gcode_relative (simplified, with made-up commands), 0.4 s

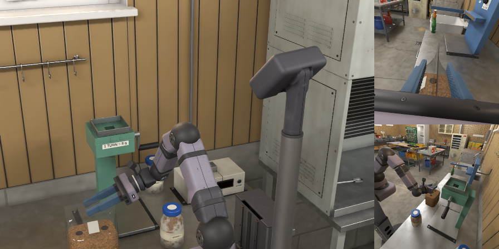R 329 -427 236, 94 -3 -34, -4 -100 -1, 48. Camera 611 1053 1185, -37 -84 -40, -92 40 1

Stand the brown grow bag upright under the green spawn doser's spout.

G91 G1 X9.0 Y0.1 Z-4.1 A0.1 B0.1 C-0.1 S44.7
